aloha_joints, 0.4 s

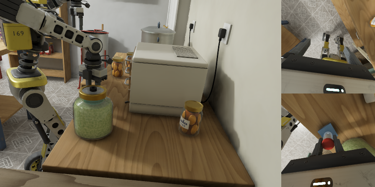R joints 65 136 -90 134 -89 65 153, 126 -473 75, 0 0 -100, 42 -91 0, 33. L joints 109 47 -77 125 -64 103 -97, 306 151 262, 0 0 -100, 0 -100 0, 110. Torso joints 427. Base. Camera -222 -1238 459, 57 72 -41, 80 -59 8
[1.897, 0.814, -1.345, 2.186, -1.109, 1.804, -1.687, 1.00, 1.128, 2.381, -1.572, 2.341, -1.552, 1.130, 2.663, 0.30, 0.427, 0.000, 0.000, 0.000]

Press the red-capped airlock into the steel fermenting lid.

[1.897, 0.815, -1.344, 2.187, -1.109, 1.804, -1.687, 1.00, 1.123, 2.428, -1.466, 2.343, -1.459, 1.203, 2.629, 0.00, 0.427, 0.000, 0.000, 0.000]
